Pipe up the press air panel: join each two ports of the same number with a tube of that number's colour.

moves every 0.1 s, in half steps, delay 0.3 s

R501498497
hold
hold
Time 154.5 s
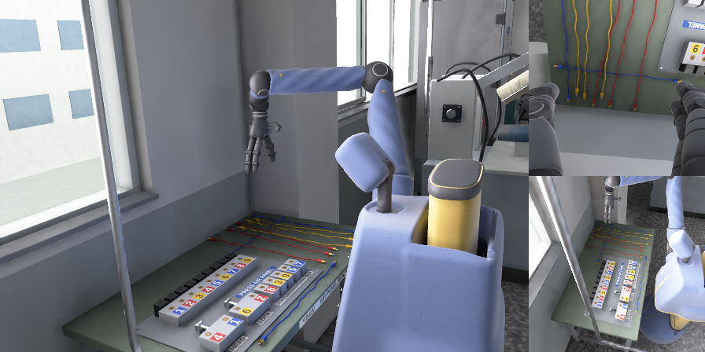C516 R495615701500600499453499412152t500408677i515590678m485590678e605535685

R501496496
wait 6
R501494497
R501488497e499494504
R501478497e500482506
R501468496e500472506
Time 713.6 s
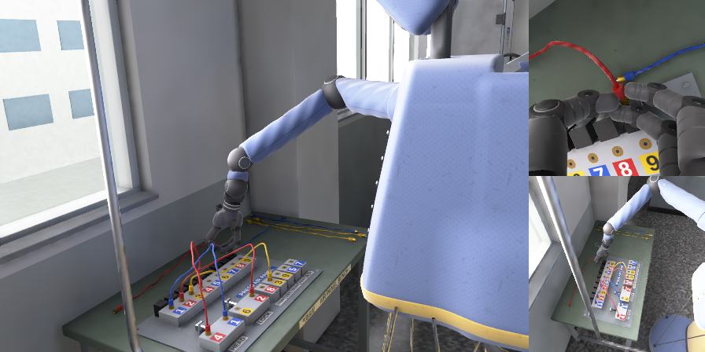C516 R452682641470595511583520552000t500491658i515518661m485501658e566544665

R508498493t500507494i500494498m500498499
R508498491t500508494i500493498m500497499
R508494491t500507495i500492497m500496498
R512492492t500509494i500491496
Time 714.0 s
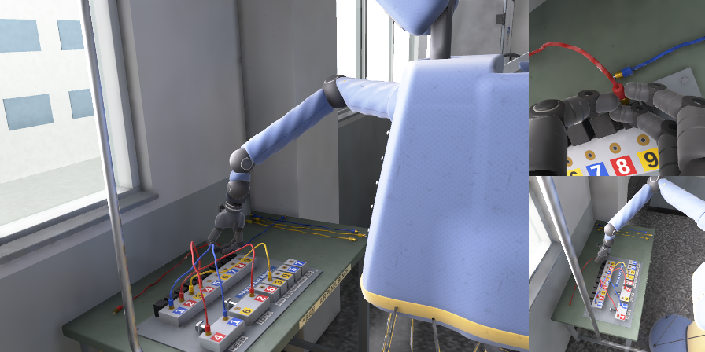C516 R453683641470595510583520552000t500491658i515518661m485501658e568544665

R512490492i500490495m500495497
R512490490t500510494i500489495
R510492491m500495497
R506494494
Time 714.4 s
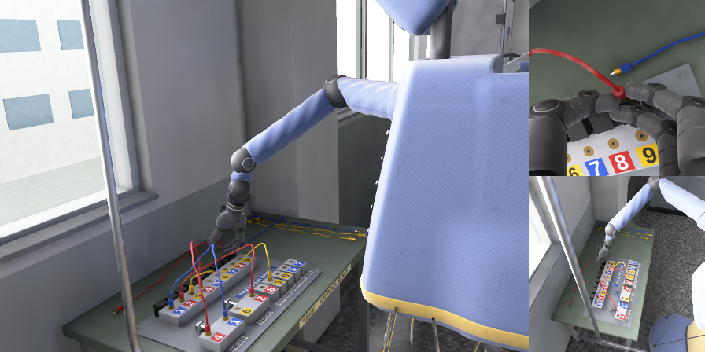C516 R455682640470595510583520552000t500491658i515518662m485501658e569543666

hold
Rt500508495i500490495m500497498
Rt500505497i500492496m500499499
hold
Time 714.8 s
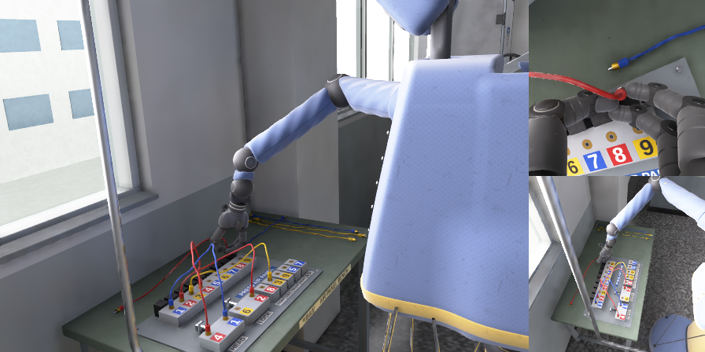C516 R457681639470595510583520552000t500491659i515519662m485501658e570543666

hold
Rm500499499
hold
hold
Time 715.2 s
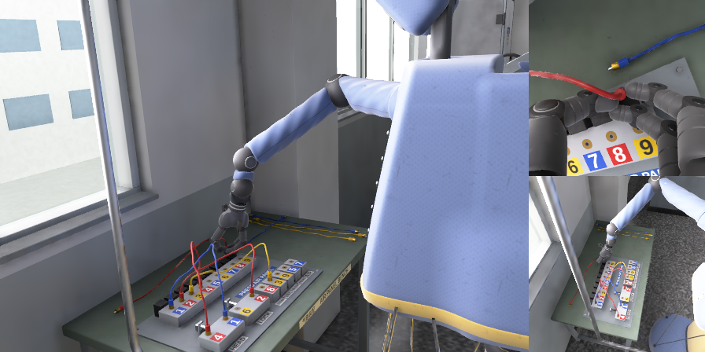C516 R457681639470595510583520552000t500491659i515519662m485501659e570543666

hold
R499496498
hold
R497496499
hold
R499496498
hold
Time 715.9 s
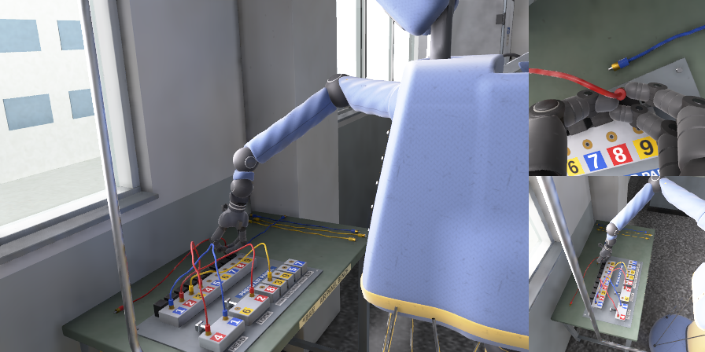C516 R456681639470595510583520552000t500491659i515519662m485502659e570543666

hold
hold
R499496498t500507495i500490494m500497498
Rt500508495i500489494m500496498
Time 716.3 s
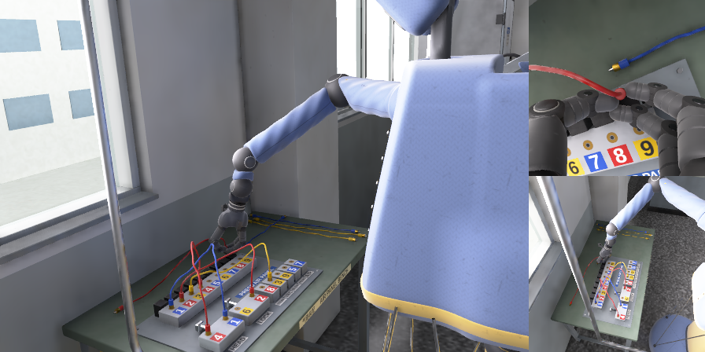C516 R456681639470595510583520552000t500491659i515519662m485501659e570543666

R499496498i500488494
Rm500496498
R499496498
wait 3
R501494497
R501490497
R501486497
R501482496500502500500t500508496i500487493
